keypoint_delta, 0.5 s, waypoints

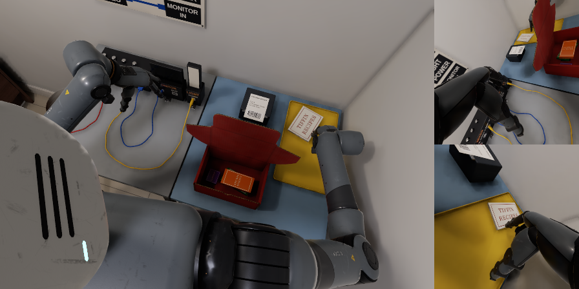R 421 895 417, 13 99 -11, 0 11 99, 69, tips 17 -13 122, 29 102 125, 6 44 75, -13 41 66. L -200 677 459, -7 100 -5, -82 -9 -57, 96, tips 17 13 122, 29 -106 123, 6 -107 125, -18 -107 121. Base. Camera 950, 4 91 42, 100 -4 0

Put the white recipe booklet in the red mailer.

R469494532574504570486480558t500500500i500503498m500500500r500500499 L500500500t500500500i500500500m500500500r500500500 B500500500
